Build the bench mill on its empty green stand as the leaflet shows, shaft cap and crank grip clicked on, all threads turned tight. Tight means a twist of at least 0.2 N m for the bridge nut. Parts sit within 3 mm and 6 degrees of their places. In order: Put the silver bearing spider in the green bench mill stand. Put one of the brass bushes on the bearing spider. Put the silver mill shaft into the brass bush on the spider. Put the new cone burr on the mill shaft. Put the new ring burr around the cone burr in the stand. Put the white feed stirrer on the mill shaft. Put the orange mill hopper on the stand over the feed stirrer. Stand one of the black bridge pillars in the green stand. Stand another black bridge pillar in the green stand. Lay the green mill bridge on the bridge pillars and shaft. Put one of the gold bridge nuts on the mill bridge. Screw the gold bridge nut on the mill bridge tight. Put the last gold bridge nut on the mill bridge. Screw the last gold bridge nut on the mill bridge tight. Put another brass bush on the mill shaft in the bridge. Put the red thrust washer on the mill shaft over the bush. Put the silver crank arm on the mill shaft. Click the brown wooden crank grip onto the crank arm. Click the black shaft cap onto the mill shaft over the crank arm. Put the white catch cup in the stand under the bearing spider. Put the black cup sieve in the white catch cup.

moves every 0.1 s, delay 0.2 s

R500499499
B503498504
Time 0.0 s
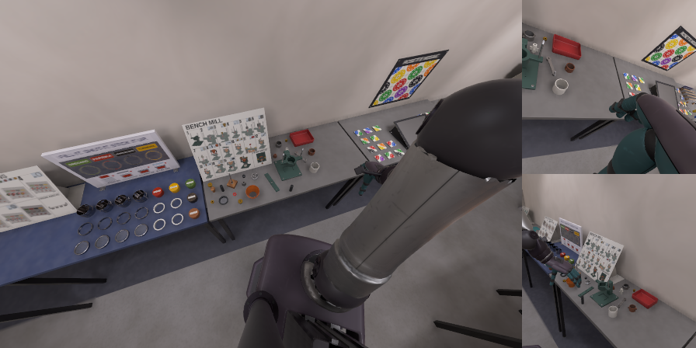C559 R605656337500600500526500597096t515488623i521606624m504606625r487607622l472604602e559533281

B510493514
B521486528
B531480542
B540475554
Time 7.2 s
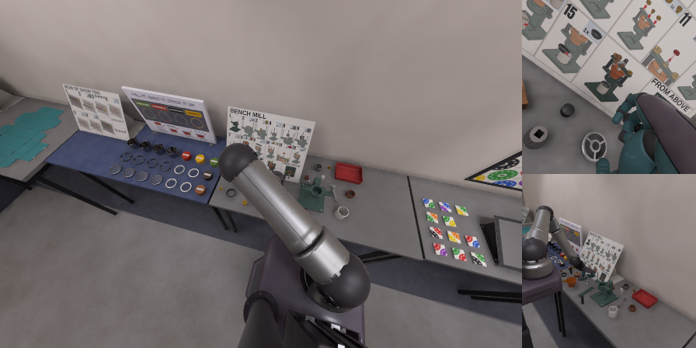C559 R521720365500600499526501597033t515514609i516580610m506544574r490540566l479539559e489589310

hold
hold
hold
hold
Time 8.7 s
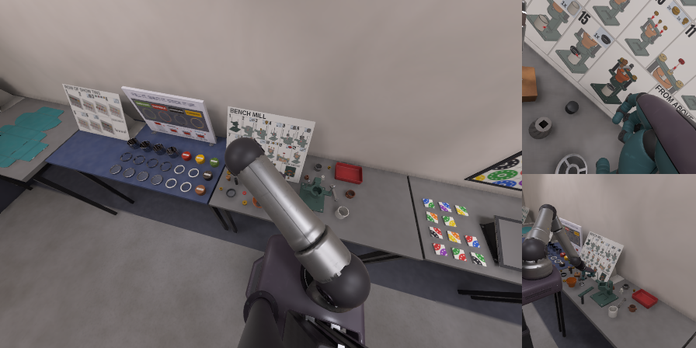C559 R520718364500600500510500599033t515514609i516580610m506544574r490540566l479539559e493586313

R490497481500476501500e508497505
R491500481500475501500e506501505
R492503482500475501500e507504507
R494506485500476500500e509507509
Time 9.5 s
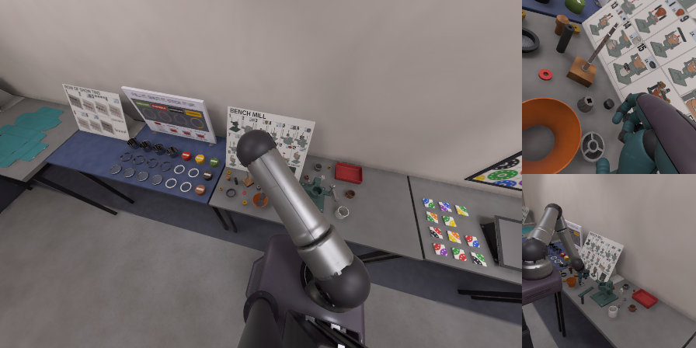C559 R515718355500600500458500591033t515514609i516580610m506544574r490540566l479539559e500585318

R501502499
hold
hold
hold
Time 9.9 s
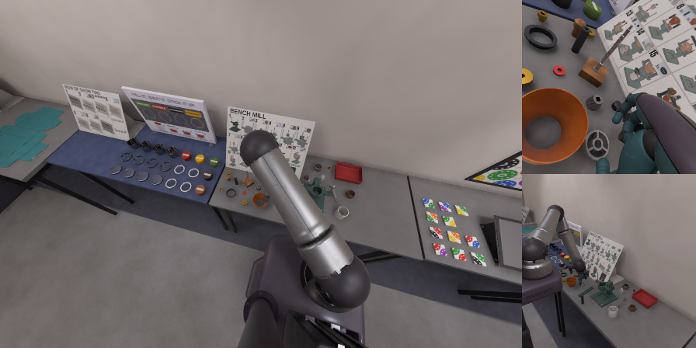C559 R515720354500600500449500586033t515514609i516580610m506544574r490540566l479539559e501587320

R501508499
R500516499
R500523499
R500523499
R501516499
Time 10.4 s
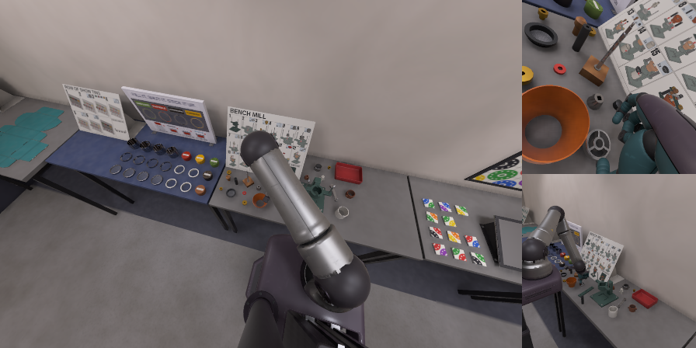C559 R515722354500600500448500586033t515514609i516580610m506544574r490540566l479539559e501589321

R501508498
hold
Rt501504498i501495498
Rt501505498
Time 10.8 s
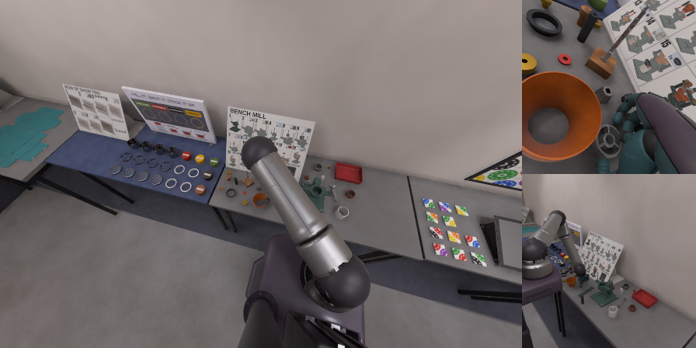C559 R515728354500600500448500586033t515514609i516580610m506544574r490540566l479539559e501595322

hold
Rt500505499i500495499
Ri500495500
Rt500499500i500499500
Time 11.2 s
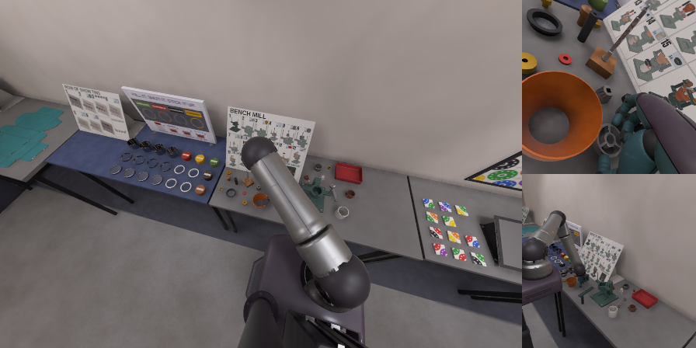C559 R515729354500600500448500586026t516519607i516575608m506544574r490540566l479539559e501596322

Rt500501499i500498499m500500499r500500499l500500499
Rt500503499i500497498m500500497r500500497l501500497
hold
Rt500504499i500496499m500500497r500500497l501501497
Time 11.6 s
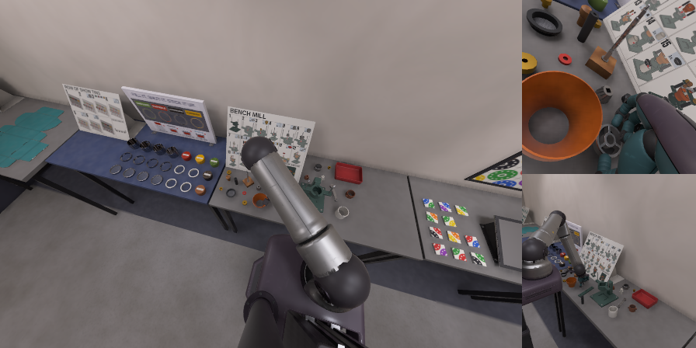C559 R515728354500600500449500586024t516519606i516573608m506544574r490540565l479539559e501596322

Rm500500497r500500497l500500498
Rm500500497l500500498
Rm500500497r500500497l500500498
hold
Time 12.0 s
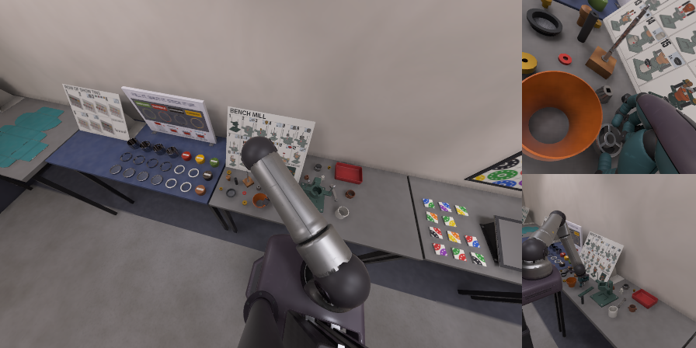C559 R515728354500600500449500586024t516520606i516573607m506544569r490540561l479539555e501596322

Rm500500497r500501498l500501498
R501494499
R501485499
R503470499m500501499r500501499l500501500e501473492
R505455499
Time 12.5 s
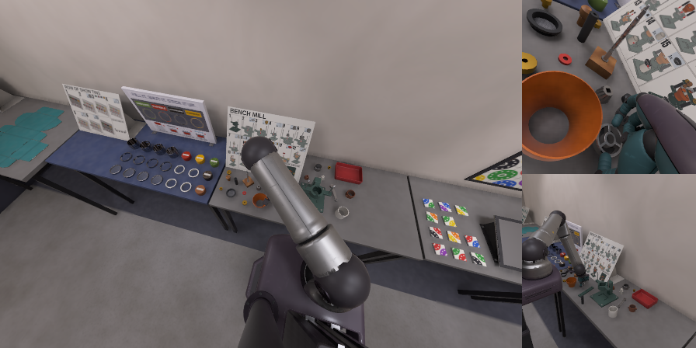C559 R515728354500600500448500586024t516520606i516574607m506544566r490541558l478540553e501595322

R510443499
R517437498
R525435498e527439481
R532437497
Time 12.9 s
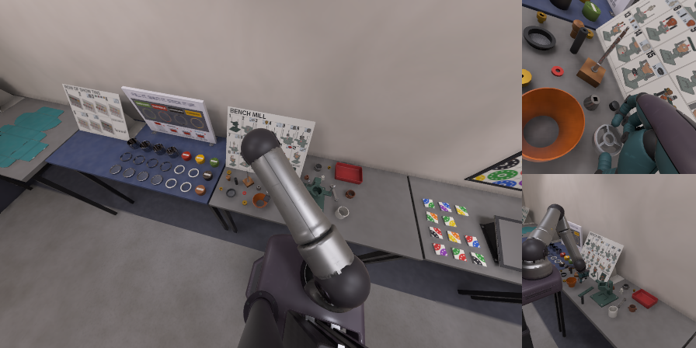C559 R517713354500600500449500586024t516520606i516574608m506545565r490541558l478541552e505578318

R538440496
R543443495
R548447494e539456479
R552451494e537462479
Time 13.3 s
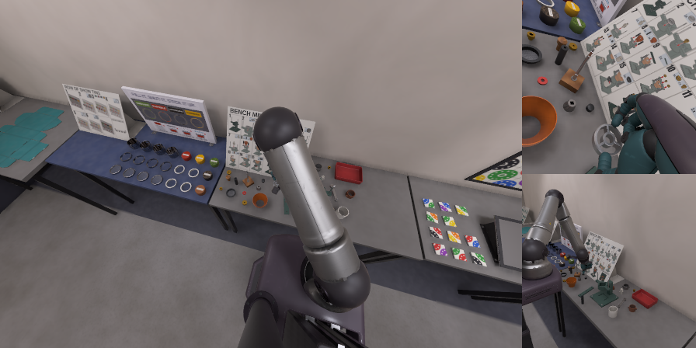C559 R525695354500600500449500586024t516520606i516574608m506545565r490541558l478541552e513563313

R556456492e535470481
R560462491
R563470489
R564481487
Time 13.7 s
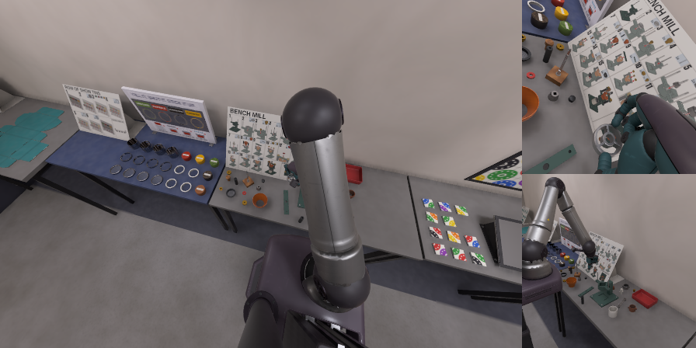C559 R544677352500600500449500586024t516520606i516574608m506545565r490541558l478541552e528548305

R560499486
R552520487
R539540488e527538542
R526554491e524548547
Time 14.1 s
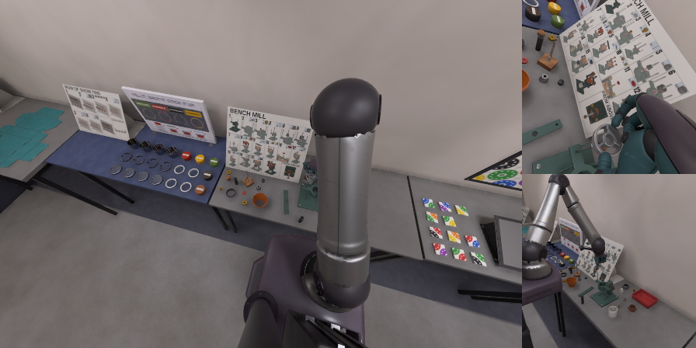C559 R561672349500600500449500586024t516520606i516574608m506545565r490541558l478541552e536547305

R515555493e519549542
R507548495
R503534497501501500500
hold
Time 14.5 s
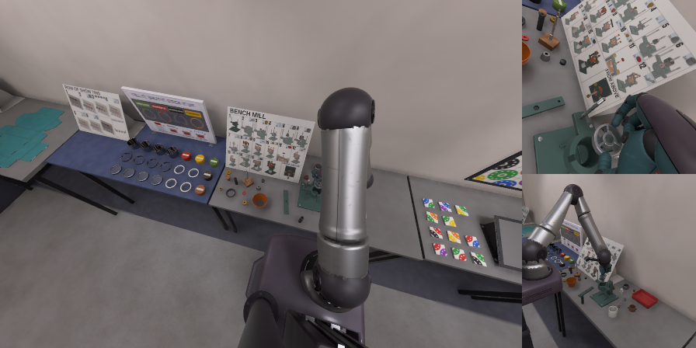C559 R572687346500600499448500586024t516520606i516574608m506545565r490541558l478541552e544560319

hold
hold
hold
R501500499499500503500
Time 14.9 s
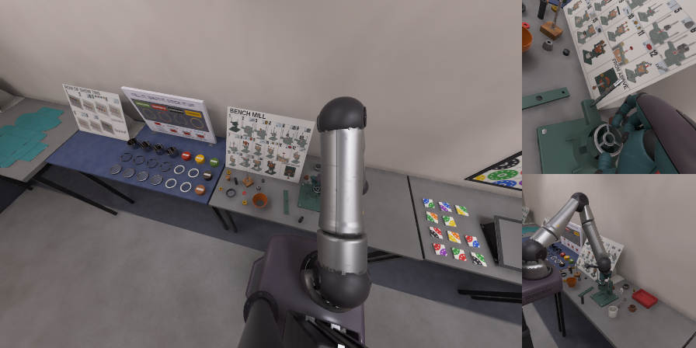C559 R572695346500600500449500586024t516520606i516574608m506545565r490541558l478541552e547568324

R501501499498499506500
R502501498496499510500
R502501498495499512500
R502502498496500510500
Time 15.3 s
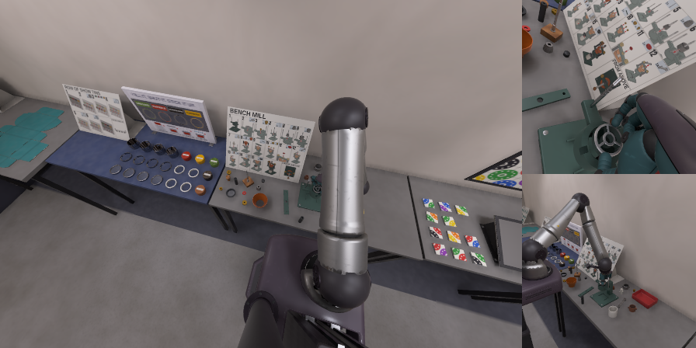C559 R573695346496600499449499586024t516520606i516574608m506545565r490541558l478541552e548568325

R501502498497500507500
R501502498
R500501498499500502500
R500500499
